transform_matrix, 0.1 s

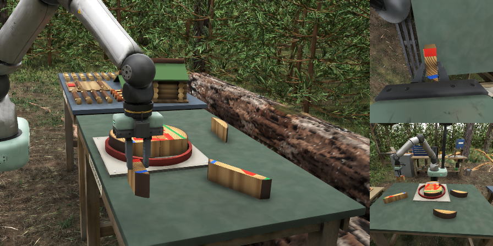R 390 -435 139, 0 -1 -100, 100 -1 0, 29. Base. Camera 170 -1289 497, 35 89 -28, 93 -36 4
matrix: 0.010 1.000 0.000 0.390 1.000 -0.010 -0.006 -0.435 -0.006 0.000 -1.000 0.139; gripper: 0.029
base: 0.000 0.000 0.000

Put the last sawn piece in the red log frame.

matrix: 0.149 0.989 0.000 0.397 0.989 -0.149 -0.006 -0.389 -0.006 0.000 -1.000 0.159; gripper: 0.019
